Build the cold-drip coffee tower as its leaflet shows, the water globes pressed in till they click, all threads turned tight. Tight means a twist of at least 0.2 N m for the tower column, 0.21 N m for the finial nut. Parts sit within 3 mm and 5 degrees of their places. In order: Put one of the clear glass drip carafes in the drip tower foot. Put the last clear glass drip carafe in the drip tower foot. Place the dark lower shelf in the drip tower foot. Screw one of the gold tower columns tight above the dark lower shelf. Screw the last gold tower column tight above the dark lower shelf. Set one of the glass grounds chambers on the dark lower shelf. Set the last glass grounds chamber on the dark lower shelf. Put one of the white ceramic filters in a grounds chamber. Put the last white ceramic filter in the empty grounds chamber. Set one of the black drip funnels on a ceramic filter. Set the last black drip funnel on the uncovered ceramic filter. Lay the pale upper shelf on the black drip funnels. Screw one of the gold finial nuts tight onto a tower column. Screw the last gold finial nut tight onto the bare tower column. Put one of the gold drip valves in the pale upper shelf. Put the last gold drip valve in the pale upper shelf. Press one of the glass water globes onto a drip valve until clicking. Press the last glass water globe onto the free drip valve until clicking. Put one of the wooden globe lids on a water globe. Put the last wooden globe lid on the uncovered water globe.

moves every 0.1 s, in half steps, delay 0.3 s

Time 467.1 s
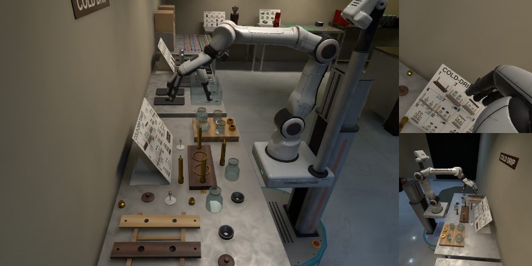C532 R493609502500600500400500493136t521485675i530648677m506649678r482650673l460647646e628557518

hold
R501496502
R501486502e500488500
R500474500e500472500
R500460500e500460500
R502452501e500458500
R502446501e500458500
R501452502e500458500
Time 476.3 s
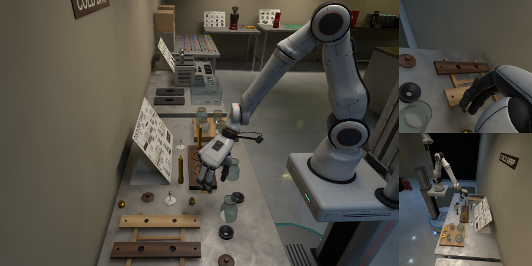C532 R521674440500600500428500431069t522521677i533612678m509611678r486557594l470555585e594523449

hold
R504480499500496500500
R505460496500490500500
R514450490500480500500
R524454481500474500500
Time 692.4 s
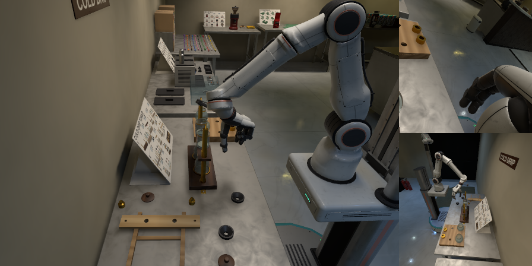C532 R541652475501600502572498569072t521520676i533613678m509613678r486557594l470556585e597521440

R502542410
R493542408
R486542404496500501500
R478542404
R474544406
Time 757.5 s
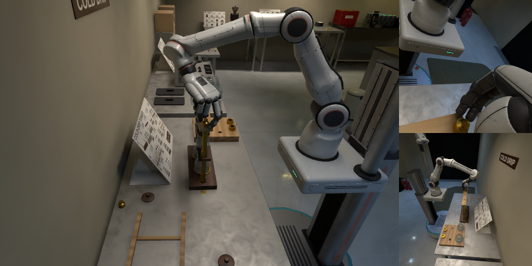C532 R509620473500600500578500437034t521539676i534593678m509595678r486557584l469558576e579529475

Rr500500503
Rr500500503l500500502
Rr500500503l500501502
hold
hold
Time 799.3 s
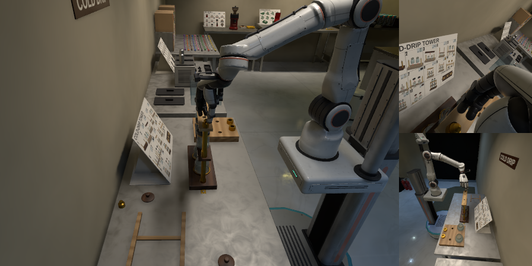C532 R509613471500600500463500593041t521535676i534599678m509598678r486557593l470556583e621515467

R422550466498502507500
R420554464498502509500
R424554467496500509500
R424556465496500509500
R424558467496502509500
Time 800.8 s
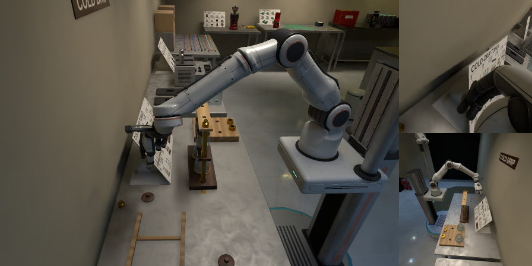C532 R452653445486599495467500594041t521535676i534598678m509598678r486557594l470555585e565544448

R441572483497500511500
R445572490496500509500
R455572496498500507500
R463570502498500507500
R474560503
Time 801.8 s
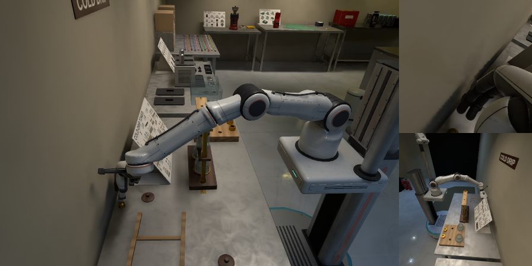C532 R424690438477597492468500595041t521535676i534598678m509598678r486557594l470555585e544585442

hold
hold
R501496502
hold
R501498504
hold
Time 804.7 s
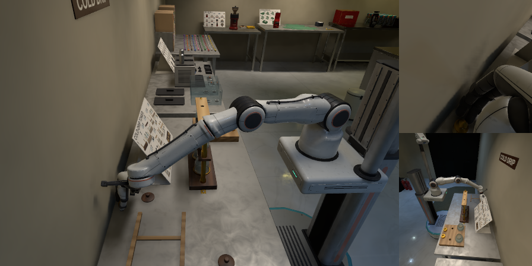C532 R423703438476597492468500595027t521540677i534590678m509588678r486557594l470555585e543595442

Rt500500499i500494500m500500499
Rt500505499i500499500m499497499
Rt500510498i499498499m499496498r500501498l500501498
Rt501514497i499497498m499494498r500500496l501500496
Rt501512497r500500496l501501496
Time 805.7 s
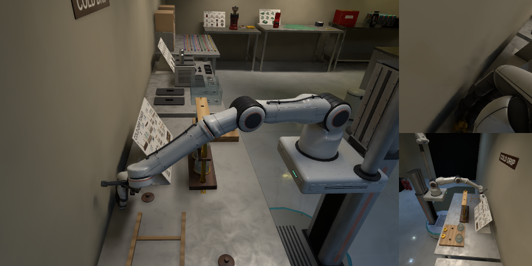C532 R423703438476597492468500595017t522545677i534584678m508584678r486557589l470556580e543595442

R501496502t500513496i499495498m500493497r499501496l500501497
R502482501r499501496l500501497
R503464503
R503434503500498500500t500511497m500492497r500502498l500501498
R503416503500496500500
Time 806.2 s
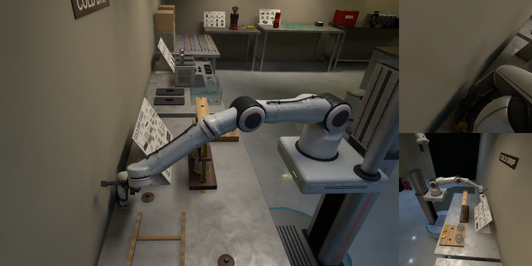C532 R423702438476597492468500595016t522546677i534583678m508584678r486558583l470558575e543595442

R506400507500490500500
R511398509500486500500i499498500m500491496r499502499
R514398513500482500500
R516402514499480498500
R519406517499478498500
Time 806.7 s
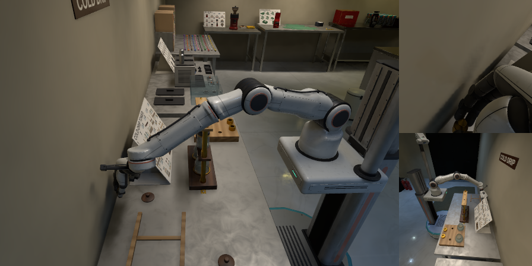C532 R424683439476597490463500593015t522547677i533581677m509585679r486560580l469559573e545579443

R524408520500476500500
R530410525500474500500
R533412528499474498500
R538420531499476498500
R541424534499476498500
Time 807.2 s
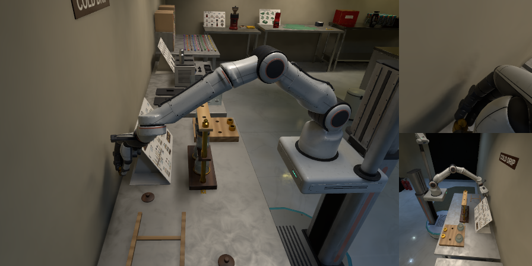C532 R429658443478597486444500583015t522547677i533581677m509585679r485561580l469559572e555555450

R546432537499476498500
R549438542500476500500t498511497i500499499r500501499
R556446545500476500500
R559450548499474498500
R562452553499474498500
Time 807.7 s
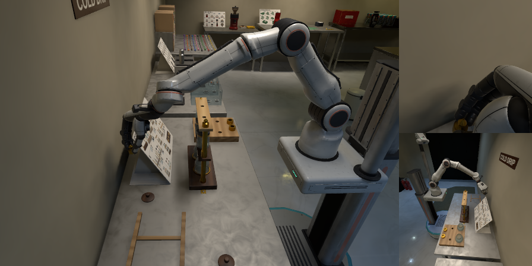C532 R440638451482597481427500568015t522547677i533581677m509585679r485561580l469559572e571536459

R565454557499474498500
R563458555499474498500
R557462555499476498500
R552464552499478498500
R550464553499478498500
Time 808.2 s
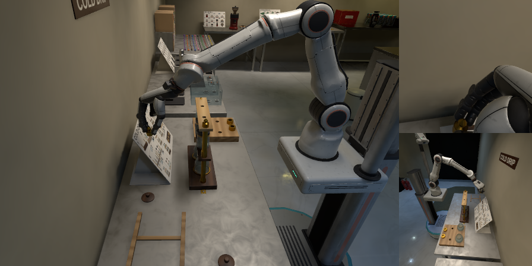C532 R457625465487597478413499548015t521547677i533582677m509585679r486561580l469559572e589523467

R550462555497476497500
R553460562497474497500
R554458568499472498500
R556454574500472500500
R553450579498470499500
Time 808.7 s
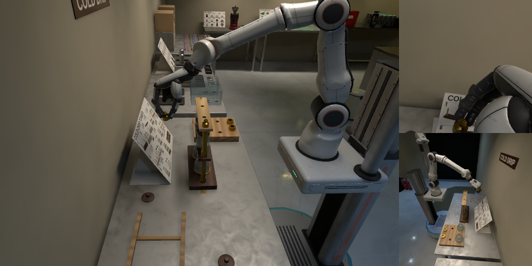C532 R471616479493597476404500528015t521547677i533582677m509585679r486561580l469559572e603518472

R552450581498468499500
R548452584499468496500
R546454585499470496500
R545456587499470496500
R541462582499472496500
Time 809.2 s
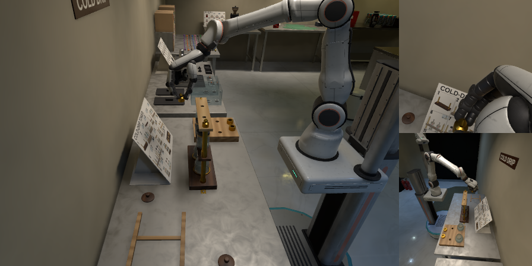C532 R485603500498597475400499501015t521547677i533582677m509585679r486561580l469559572e609517476

R536472577499474496500
R534482570499478496500
R532492564497482497500
R529502558498486499500
R525516551499488498500
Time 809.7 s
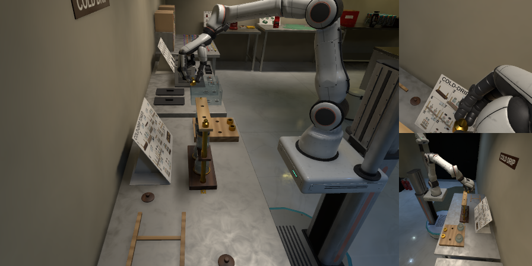C532 R496594522505597476403499476015t521547677i533582677m509585679r486561580l469559572e605519485

R522530544499488496500i500500501m499490495
R518542534499488498500
R514554527499490498500
R511564518
R507566510501498498500
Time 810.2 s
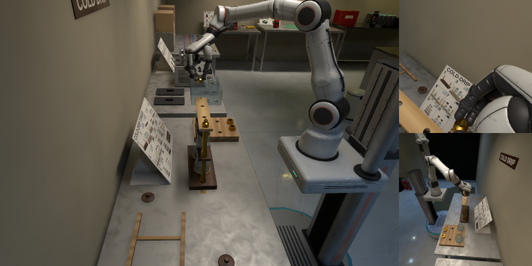C532 R503598536509597476407499464015t521547677i533582677m509585679r486561580l469559572e600524495

R505558505502498499500
R502538501
R504518499
hold
hold
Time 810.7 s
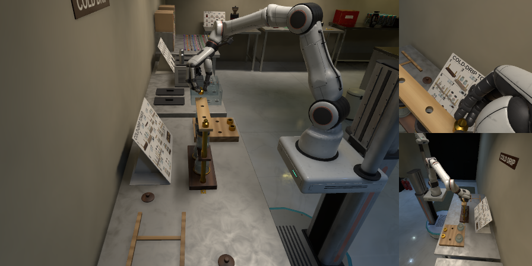C532 R504614540511597477408500460015t521547677i533582678m508584678r486561580l469559572e596527501

hold
hold
hold
R501498498
R501498496
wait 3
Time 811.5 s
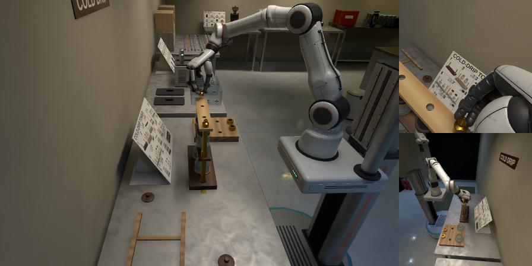C532 R505615540511597477408500460015t521547677i533582678m508584678r486561580l469559572e596527501

R502508501494500500500
R502516506489500499500t498510497i500498499
R502518506491500498500
R502512499
R501508498
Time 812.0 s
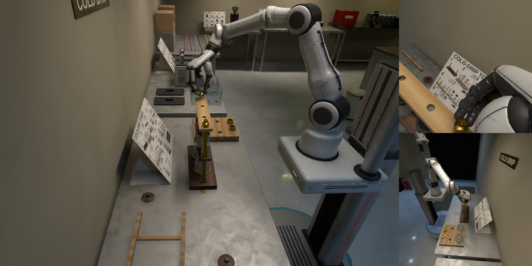C532 R505617540511596474408500460015t521547677i534582678m508584678r486561580l469559572e595528502

R501506498
hold
hold
R504502499502516499500
R506502498502532499500
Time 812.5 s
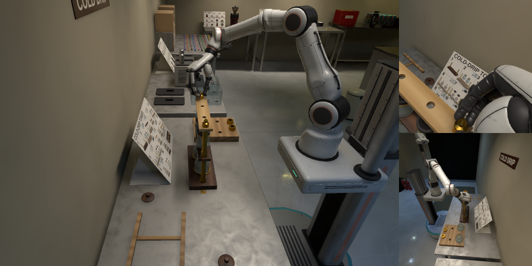C532 R504619540511595472408499460015t520547676i534582677m508584678r486561580l469559572e593530504

R506502498500538500500
R506502498500540500500
R506502498502540499500
R506502498502540501500
R506502498502538501500
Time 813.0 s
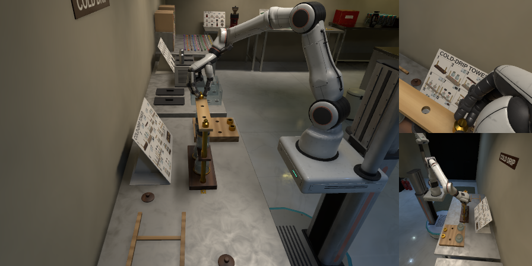C532 R504619540505595469402499481015t520547676i534581677m508584678r486561580l469559572e598526500

R506502498502538499500
R506502498502540499500
R506502498502540499500
R505502496502538499500
R505500496502538499500
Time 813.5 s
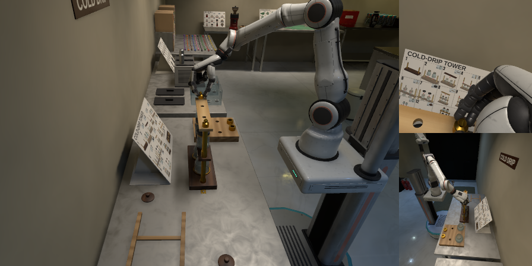C532 R505619540494595469402500517015t520547676i534581677m508584678r486561580l469559572e606520491

R505502496502538499500
R505502496502538499500
R505502496502540499500
R505502495502538499500
R503502495502534499500
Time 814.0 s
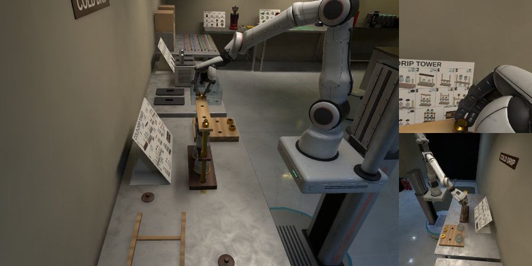C532 R505620540484595473414500551015t520547676i534581677m508584678r486561580l469559572e614517481

R503502495501530498500
R503502497501524498500
hold
hold
hold
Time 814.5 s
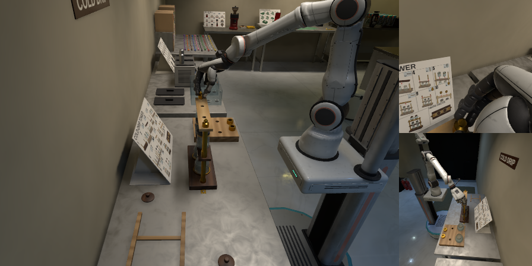C532 R505620540476595480435499576015t520547676i534582677m508584678r486561580l469559572e619515474

Rt500506499i499499500m500494498
Rt500501500i499500500m500499500
Rt500499500i500501500m500501500
Rt500499500i500502500m500502500
Rt500498500i501502500m500502500
Rt500497500i500503500m500503500
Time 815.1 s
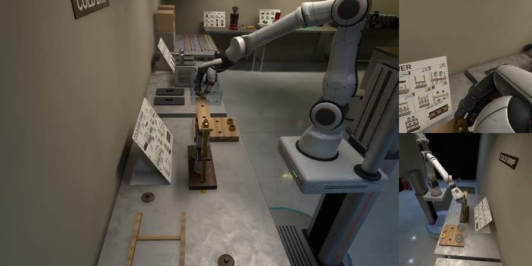C532 R505620540476595482437499578015t521546677i533582677m508585678r486561580l469559572e620515473

Rt500494500i500508500m500507500r500498503l501498503
Rt500496500i500509500m500507499r500496505l500498505
Ri500509501m500504500r500497509l501496506
Rt501500500i500503501r500500506l501498507
R499498498502498499500t501497500i500503500m501502500r500500504l501500505
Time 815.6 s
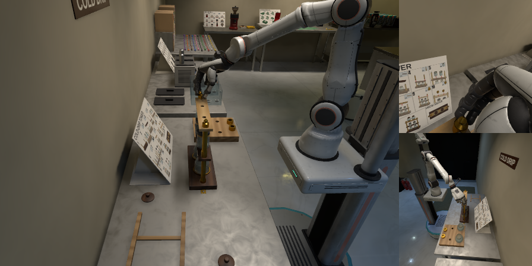C532 R506620540476595482437499578024t521543677i534587677m508589678r486561580l469559573e620515473

R497498497509488493500i500501500r500500503l500501504
R497496497513478488500r500500503l500500503
R497496497515476486500m500501500r500500503
R498498494515476486500r500500503l501500502
R498498494517474487500r500499502l501500501
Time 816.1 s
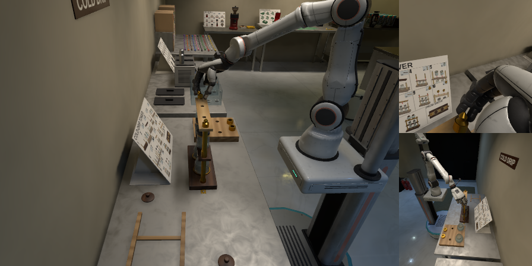C532 R505620539479596483434499575035t521539677i534596678m509595678r486558589l469556582e620515474

R498500494515476487500r500499502
R496498495515476486500
R498498494513474488500
R501498498507470494500
R502498499502466499500
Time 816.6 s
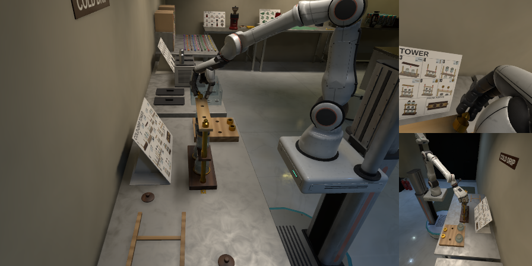C532 R505620539494600495418498558037t521538677i534596678m509596678r486557593l470555585e618516475

R501498502498464501500
R502500501498462501500
R502500501498462501500
R502498501499456502500
R501498502498448501500
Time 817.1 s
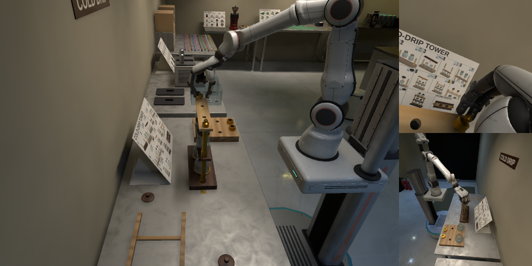C532 R505620539501600501405501531037t521538677i534596678m509596678r486557594l470555585e615516477

R501498502498444501500
R501500502496436501500
R501500502498426499500
R501500504498416499500t500501500i500499500
R501500502498408499500t500505499i499497499m500498499r500500499l500500499
